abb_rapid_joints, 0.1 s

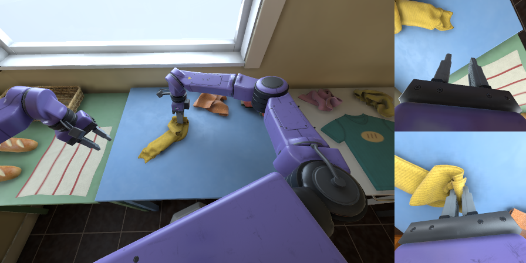R joints 83 30 85 75 66 100 -47, 553 -134 850, -15 8 -99, 86 -48 -17, 14. L joints 113 51 64 102 91 88 -144, 489 186 963, -10 -25 -96, -34 92 -20, 39. Torso joints 731. Base. Head -24 57. Camera 113 -28 1433, 49 -22 -84, -41 -91 0
T_ROB_R: MoveAbsJ [83.5,30.2,84.7,75.5,65.6,99.7,-47.2], vmax, fine, tool0;
T_ROB_R: g_MoveTo 13.6;
T_ROB_L: MoveAbsJ [113.2,51.4,64.5,102.1,91.0,88.4,-143.5], vmax, fine, tool0;
T_ROB_L: g_MoveTo 38.7;
Set_torso [730.7];
Set_base [0.0,0.0,0.0];
Set_head [-24.0,57.4];

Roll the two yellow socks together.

T_ROB_R: MoveAbsJ [83.2,30.3,84.7,75.8,65.8,99.6,-47.0], vmax, fine, tool0;
T_ROB_R: g_MoveTo 6.6;
T_ROB_L: MoveAbsJ [113.1,51.3,64.5,101.8,91.1,88.4,-143.6], vmax, fine, tool0;
Set_base [-0.1,0.0,0.0];
